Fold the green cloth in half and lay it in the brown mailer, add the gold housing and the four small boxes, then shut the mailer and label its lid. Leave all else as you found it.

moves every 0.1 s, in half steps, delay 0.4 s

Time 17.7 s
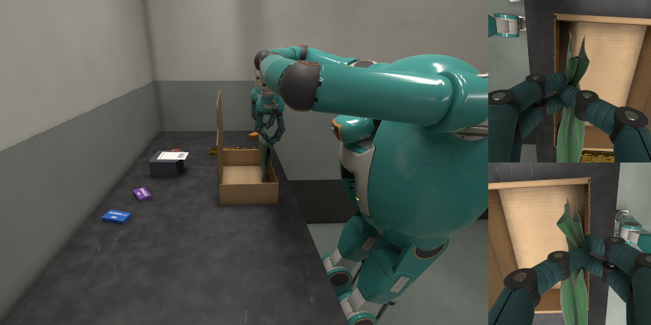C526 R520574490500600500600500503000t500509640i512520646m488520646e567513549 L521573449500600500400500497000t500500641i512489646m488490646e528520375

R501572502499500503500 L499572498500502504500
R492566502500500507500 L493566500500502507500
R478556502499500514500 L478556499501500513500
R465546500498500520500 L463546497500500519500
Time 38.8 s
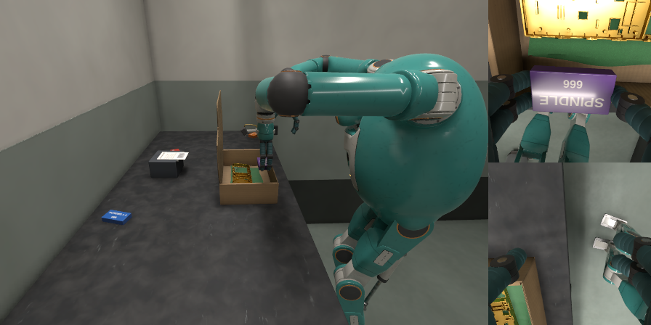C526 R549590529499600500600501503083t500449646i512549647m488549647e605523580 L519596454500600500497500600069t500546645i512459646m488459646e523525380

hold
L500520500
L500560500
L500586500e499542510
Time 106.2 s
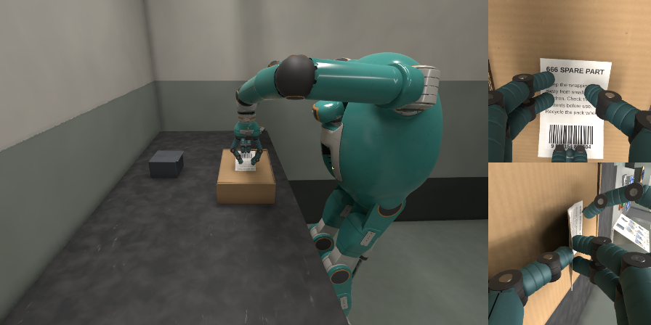C526 R504598482499548412500412452000t500495644i512509646m488508646e543530583 L503598463500600499400500501028t500523646i512478647m488478647e528519396

Rt500498500i500503500m500502500
Rt500497500i500504500m500504500
Rt500496500i500504500m500504500 Lm500501500
Ri500501500m500502500
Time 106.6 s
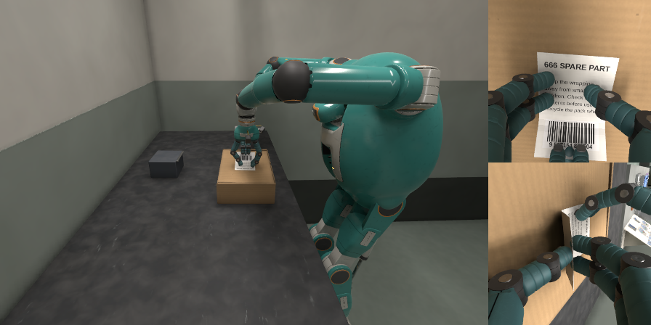C526 R504599482499553415499415447000t500494645i512509646m488508646e542526582 L503602465500600500400500501027t500522645i512478647m488477647e528522398

Rt500497500 Lt500502501
Rt500497500 Lm500502500
hold
hold
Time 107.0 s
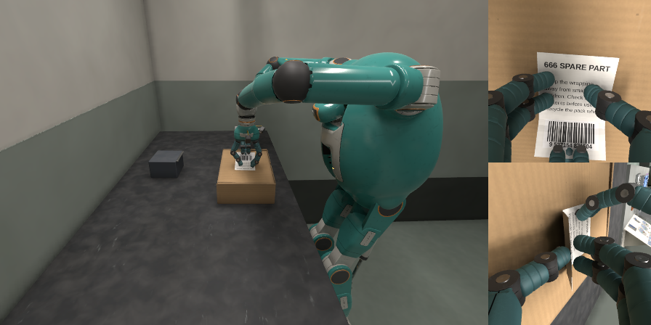C526 R504600482500553415499415447003t500492644i512512646m488511646e542526582 L503602465500600500400500501027t500522645i512478647m488477647e528522398

hold
hold
Lt500503501m500502500
R498498501t500501500
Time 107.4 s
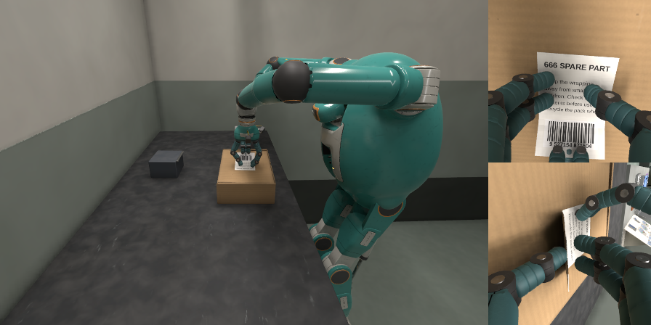C526 R504599482500553415499415447006t500489644i512512646m488512646e542526582 L503602465499600500400499501027t500522645i512478647m488477647e528522398

hold
Lm500503500
hold
Rt500501500
hold
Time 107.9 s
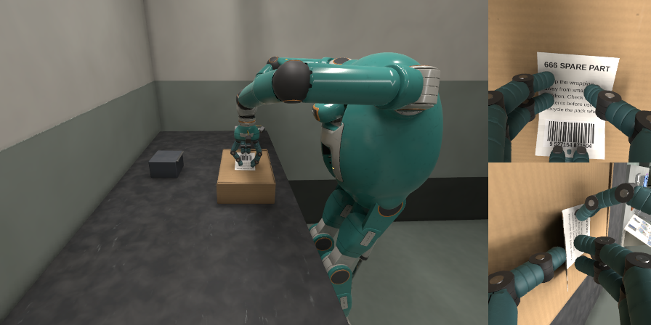C526 R504599482500553415499415447007t500488644i512512646m488512646e542526582 L503602465499600500400499501027t500523645i512478647m488477647e528522398

Rt500502500 L500512500
L502514499m500501500
R497500507 L502516499
R498498515t500501499
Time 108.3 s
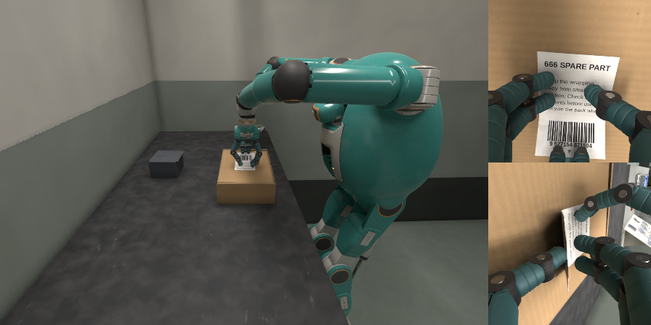C526 R504599482500553415499415447006t500489644i512512646m488512646e542526582 L503602465499600500400499501027t500523645i512478647m488479647e528522398

R499496524501500502500
R498494532503500501500 Lt500503502
R498490543512500500500t500505497
R498486558526502500500t500507496 Lm500499500
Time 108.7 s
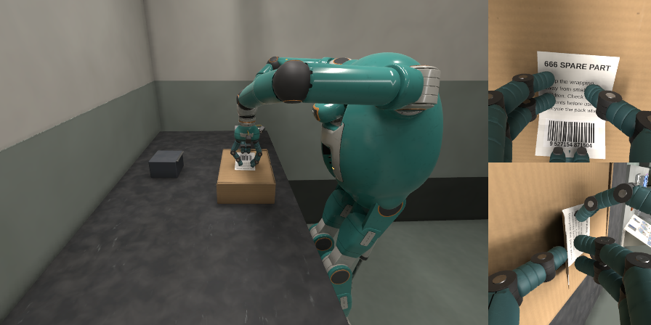C526 R504599483500553415499415447007t500488646i512512646m488512646e542526582 L503602465499600500400499501027t500523645i512478647m488479646e528522398

R497488560531502500500
R497496551526502500500t500508496 Lt500505502
R495506538517500501500t500507496 Lm500499500
R499518517t500497501i500501500m500501500
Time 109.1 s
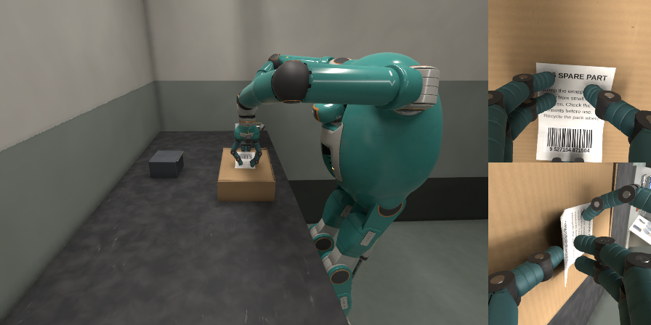C526 R504599489500558419500419442009t500486646i512512646m488512646e544523584 L503602467499600501400499501026t500522645i512478647m488480646e528522399

R499520503t500493502 L500516493t500505502
R499510498502500499500t500493503i500502501m500502500
Lt500506502
Rt500498501
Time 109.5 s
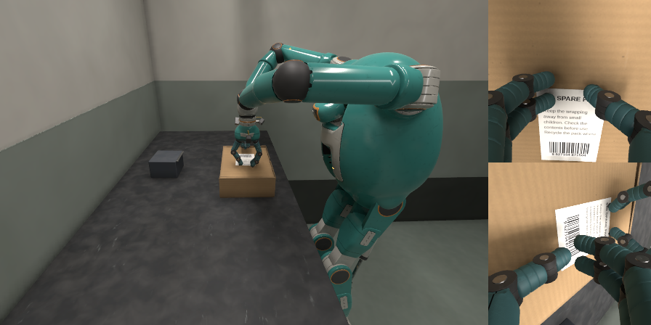C526 R504599498499570428500428430002t500493642i512512646m488512646e545511583 L503602466498600501400498501026t500522645i512478647m488479646e528522399

Rt500498501 Lt500507502
R498494501
R498482504
R497480518 Lt500507502
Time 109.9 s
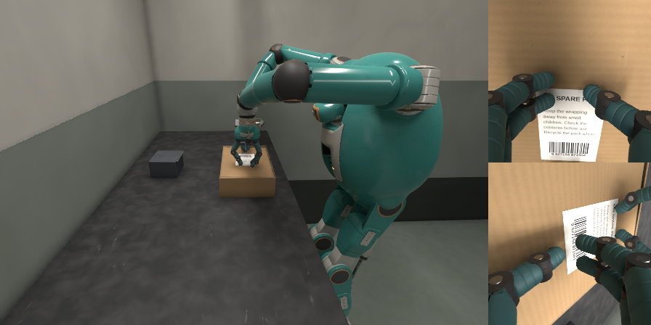C526 R504601499499571429500429429010t500487645i512514647m488514646e544512582 L503602466498600501400498501026t500522645i512478647m488478646e528522399

R499488540
R498500546 Lt500508502
R498512532
R498520513 L499506491
R499522503 L499488491
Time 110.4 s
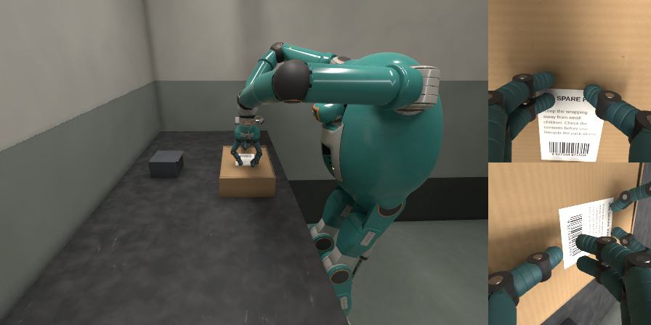C526 R504598500499571429500429429012t500485646i512514647m488514646e546510583 L503602466498600501400498501027t500522645i512478647m488478646e528522398

R499516498 L499480494t500506502
R499510498 L500484500t500499500
Lt500495499
Rt500495502 Lt500494499
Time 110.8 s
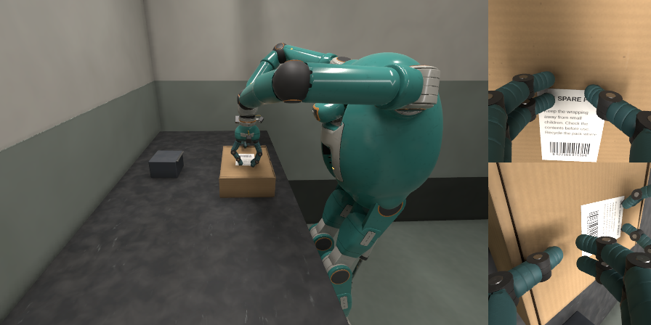C526 R504600507499571429499429429012t500485646i512514647m488514646e549512587 L504602466499600500400499501028t500524645i512478647m488478646e528522398

Rt500494502 Lt500496499
Rt500493502 L498502520
L495502557
Rt500492503 L495502583
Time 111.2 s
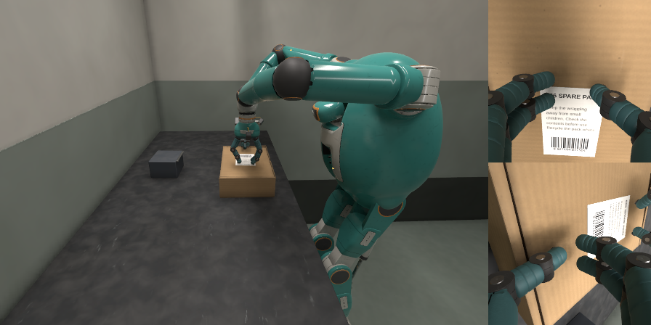C526 R504601508499571429500429429008t500489644i512514647m488514646e549513587 L504599465500600500400500501032t500527647i512478647m488478646e528520398

Rt500492503 L496504592
Rt500491503 L495506580
L496508559
Rt500490503 L498512534
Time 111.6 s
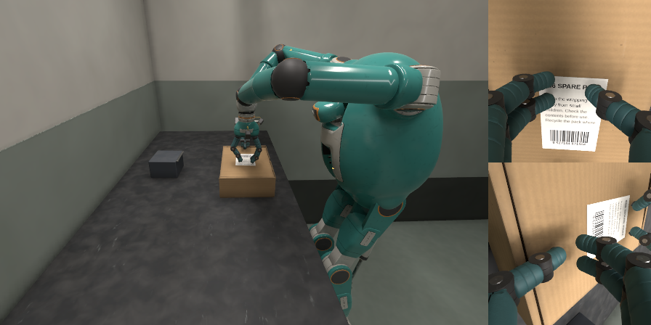C526 R504601507499571429500429429009t500488644i512514647m488514646e549512587 L503599471500600500400500501028t500524646i512478647m488478646e527521403

Rt500490504 L498516513
Rt500489504 L498514501
L499508498
Rt500489504 L502508487
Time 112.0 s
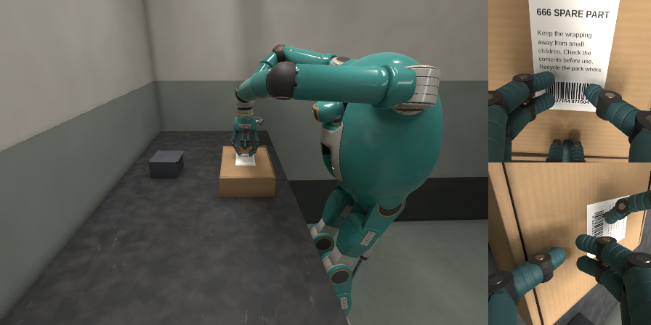C526 R504601507499571429500429429009t500488644i512514647m488514646e548512587 L502600488500600499400500501028t500523646i512478647m488478646e527524420

Rt500488504 L501508464
L500506446
L498506440
Rt500487504 L498506440
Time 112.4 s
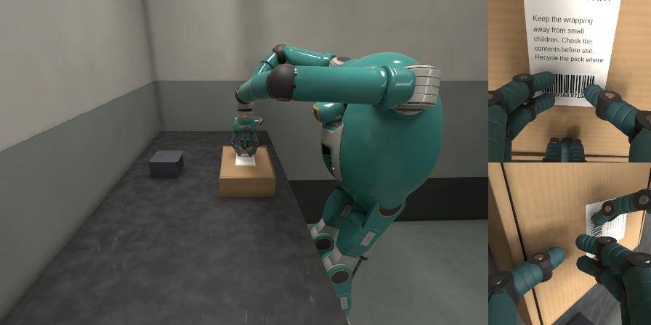C526 R504601507499571429500429429010t500487645i512514647m488514646e549512587 L502602490499600500400499501027t500523645i512478647m488478646e527525422

L498506440
R503488505t500477502i500508500m500508500 L500486443t500509501i500494500m500494500e503478449
R506450513t500468501i500514500m500514500 L505452450t500510501
R509426530t500470499 L510430447t500507500
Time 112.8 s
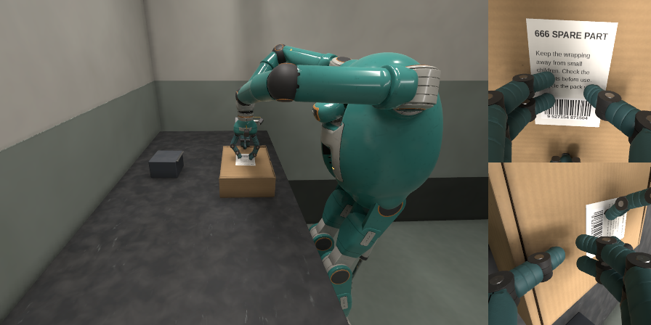C526 R504601507499571429500429429010t500487645i512514647m488514646e549512587 L502602481499600500400499501027t500522645i512478647m488478646e526524413

R515424547t500492499 L518436426t500501500
R521436557t500509499 L522452409
R521438557t500514500 L520454403
R516454544t500510499 L520454403
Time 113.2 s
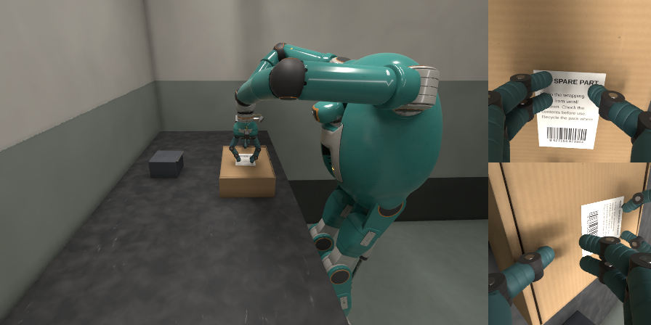C526 R504597509499571429499429429033t500470647i512519647m488520646e551509588 L502598469500600500400500501036t500528646i512474647m488475646e527519402

R508480521 L521456405
L516468427
Rt500501500 L505486466
hold
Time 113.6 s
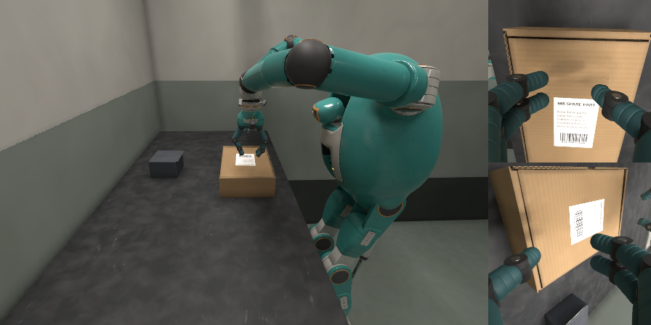C526 R508581520499571429500429429045t500466646i512528647m488528646e564502596 L506585451499600500400499501040t500529646i512472647m488472646e533511383

L499500503
hold
R500500500
hold
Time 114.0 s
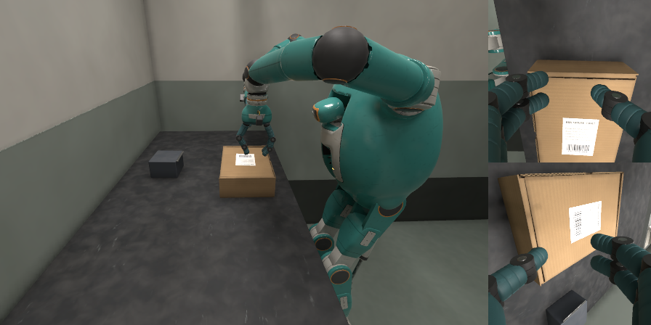C526 R509578523499571429500429429040t500470645i512528647m488528646e567501597 L510578436499600500400499501040t500529646i512472647m488472646e542507369

hold
hold
L500502500
hold
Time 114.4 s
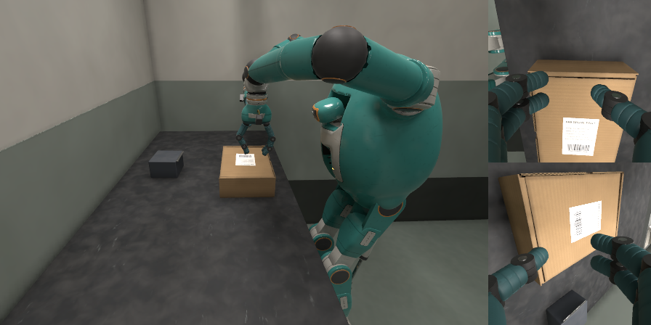C526 R509578523499571429500429429040t500471645i512528647m488528646e567501597 L510577436500600500400500501040t500529646i512472647m488472646e541506370

hold
hold
hold
hold
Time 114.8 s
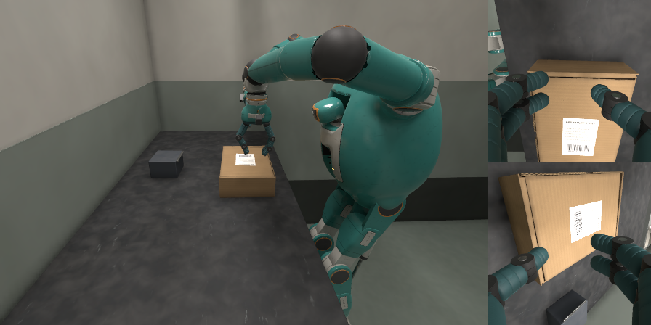C526 R509578523499571429500429429040t500471645i512528647m488528646e567501597 L510577436500600500400500501040t500529646i512472647m488472646e541507370

hold
hold
hold
hold
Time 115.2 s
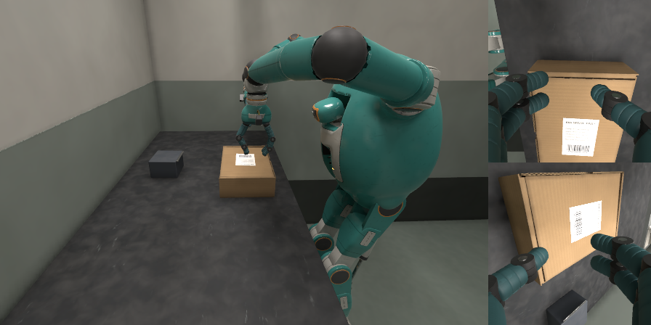C526 R509578523499571429500429429040t500471645i512528647m488528646e567501597 L510578436500600500400500501040t500529646i512472647m488472646e541507370

done
